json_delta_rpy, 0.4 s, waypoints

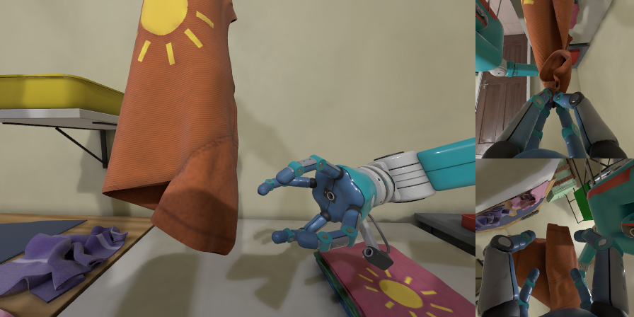R 385 -40 215, -37 92 -12, -33 0 95, 76, tips 0 -45 123, 44 0 123, 0 45 123, -45 0 123. L 406 94 620, 2 -76 -64, 76 44 -49, 0, tips 0 4 122, 8 0 127, 0 -10 125, -6 0 127. Base. Head 3 6. Camera 169 5 300, 99 5 -10, 5 -100 0

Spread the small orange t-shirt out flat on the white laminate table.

{"right": {"position": {"x": -7.6, "y": 0.5, "z": 0.6}, "grip": 0.61, "thumb": {"thumb_x": 0.0, "thumb_y": -0.7, "thumb_z": 0.2}, "index": {"index_x": 0.4, "index_y": 0.0, "index_z": 0.0}, "middle": {"middle_x": 0.0, "middle_y": 0.6, "middle_z": -0.8}, "ring": {"ring_x": -0.3, "ring_y": 0.0, "ring_z": 0.0}}, "left": {"position": {"x": 0.0, "y": -3.8, "z": 0.2}, "rotation": {"roll": 0.0, "pitch": 0.1, "yaw": -9.8}, "thumb": {"thumb_x": 0.0, "thumb_y": -24.7, "thumb_z": -19.9}, "index": {"index_x": -44.4, "index_y": 0.0, "index_z": -41.9}, "middle": {"middle_x": 0.0, "middle_y": 41.4, "middle_z": -38.7}, "ring": {"ring_x": 45.0, "ring_y": 0.0, "ring_z": -42.5}}, "base": {"forward": 0.2, "left": 0.0, "turn_left": 0.0}, "head": {"pan": 0.0, "tilt": 0.1}}
